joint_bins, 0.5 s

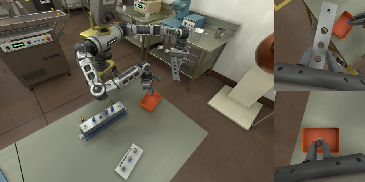R joints 67 32 -63 102 -122 95 50, 509 -115 108, 34 6 -94, 18 -98 0, 16. L joints 94 24 -75 65 -85 90 -25, 575 98 224, 12 -29 -95, -93 -38 0, 43. Torso joints 410. Base. Camera 692 -684 741, -32 61 -73, 86 50 4

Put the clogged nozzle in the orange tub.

107 129 115 122 108 103 128 21 128 128 128 128 128 128 128 79 128 128 128 128
